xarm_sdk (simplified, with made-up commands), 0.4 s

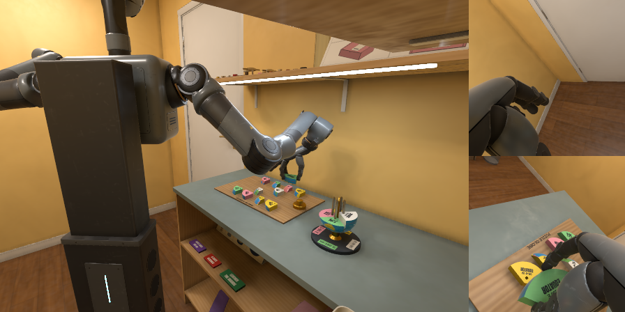R 254 -565 168, -6 -5 -100, 47 88 -7, 76, tips 16 27 125, 27 86 125, 6 153 101, -16 86 122. L 416 443 464, 0 -1 -100, -100 -1 0, 96, tips 17 13 122, 29 -106 123, 6 -107 125, -18 -107 121. Base. Camera -666 -384 495, 97 7 -25, 6 -100 -1
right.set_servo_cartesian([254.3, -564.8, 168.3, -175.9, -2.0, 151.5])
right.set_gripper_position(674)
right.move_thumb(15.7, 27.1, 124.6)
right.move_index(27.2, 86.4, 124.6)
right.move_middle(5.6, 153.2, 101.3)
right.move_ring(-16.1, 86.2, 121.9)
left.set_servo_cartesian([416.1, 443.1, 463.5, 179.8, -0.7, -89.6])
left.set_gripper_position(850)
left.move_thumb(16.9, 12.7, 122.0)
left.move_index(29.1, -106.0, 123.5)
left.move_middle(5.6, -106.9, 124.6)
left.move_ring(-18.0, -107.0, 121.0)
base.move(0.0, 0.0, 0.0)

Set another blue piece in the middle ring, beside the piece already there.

right.set_servo_cartesian([146.9, -616.6, 197.0, -176.3, -2.3, 161.9])
right.set_gripper_position(540)
right.move_thumb(16.8, 33.0, 123.4)
right.move_index(26.3, 80.1, 124.5)
right.move_middle(5.6, 153.3, 101.2)
right.move_ring(-16.1, 85.6, 121.9)
left.set_servo_cartesian([416.4, 443.5, 463.0, 179.8, -0.6, -89.6])
